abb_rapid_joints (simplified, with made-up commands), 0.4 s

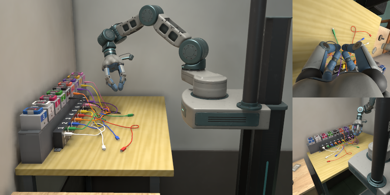R joints 71 -46 47 79 -71 69 -15, 467 -140 136, -26 50 -83, 61 75 26, 12, tips 0 -15 158, 15 0 157, 0 15 157, -15 0 157. Torso joints 594. Base. Camera 267 1257 479, 5 -96 -27, -100 -5 0
MoveAbsJ [70.6,-46.2,46.6,78.7,-71.3,68.6,-14.9], v10, fine, tool0;
g_MoveTo 11.5;
Set_thumb [0.0,-15.3,157.5];
Set_index [14.8,0.0,157.3];
Set_middle [0.0,15.3,157.1];
Set_ring [-14.9,0.0,157.1];
Set_torso [593.6];
Set_base [0.0,0.0,0.0];

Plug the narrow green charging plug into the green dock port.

MoveAbsJ [67.5,-50.0,46.9,78.4,-68.0,76.3,-25.9], v60, fine, tool0;
g_MoveTo 11.6;
Set_thumb [0.0,-15.4,157.6];
Set_index [15.2,0.0,157.5];
Set_middle [0.0,15.9,157.5];
Set_ring [-15.2,0.0,157.2];
Set_base [0.1,0.0,0.0];
